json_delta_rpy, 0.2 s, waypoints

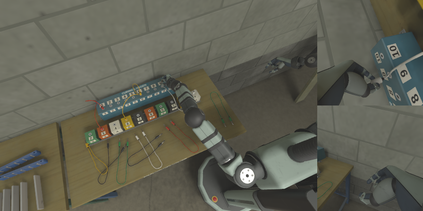R 505 -306 1074, 7 57 -82, 99 -14 -1, 15, tips 13 20 104, 12 59 106, 6 36 62, -8 34 55. L 752 302 964, 44 59 -68, -77 63 4, 3, tips 14 -29 104, 13 -50 106, 6 -38 54, -8 -36 48. Base. Camera 113 516 1915, 45 -12 -89, -36 -93 -6

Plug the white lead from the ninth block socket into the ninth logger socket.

{"right": {"position": {"x": 0.3, "y": 0.0, "z": -0.2}, "thumb": {"thumb_x": 0.0, "thumb_y": -0.6, "thumb_z": 0.4}, "index": {"index_x": 0.0, "index_y": -0.3, "index_z": 0.0}, "middle": {"middle_x": 0.0, "middle_y": 0.1, "middle_z": 0.2}, "ring": {"ring_x": 0.0, "ring_y": 0.3, "ring_z": -0.2}}, "left": {"position": {"x": -0.3, "y": -0.2, "z": -1.2}, "rotation": {"roll": 0.0, "pitch": 0.1, "yaw": 0.0}, "grip": 0.00, "thumb": {"thumb_x": 0.8, "thumb_y": -8.1, "thumb_z": -2.4}, "index": {"index_x": 1.3, "index_y": 7.8, "index_z": -2.0}, "middle": {"middle_x": -0.1, "middle_y": 0.0, "middle_z": -0.4}, "ring": {"ring_x": 0.0, "ring_y": 0.0, "ring_z": 0.1}}}
